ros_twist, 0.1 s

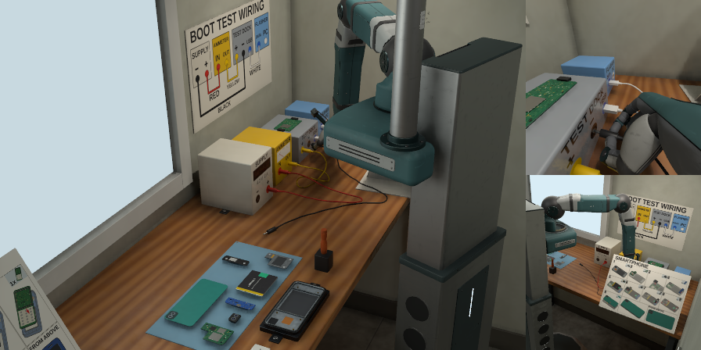R 588 -285 851, 61 23 -76, 25 -96 -9, 1, tips 18 34 106, 19 55 109, 6 45 63. Base. Camera -764 1199 1755, 66 -61 -45, -69 -72 -4

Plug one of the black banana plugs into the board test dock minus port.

twist: {linear: {x: 0.004, y: -0.001, z: -0.004}, angular: {x: -0.02, y: 0.03, z: -0.04}}
gripper: {position: 0.000}
thumb: {thumb_x: 0.000, thumb_y: 0.000, thumb_z: 0.000}
index: {index_x: 0.000, index_y: 0.000, index_z: 0.000}
middle: {middle_x: 0.000, middle_y: 0.000, middle_z: 0.000}
cmd_vel: {linear: {x: 0.000, y: 0.000}, angular: {z: 0.00}}
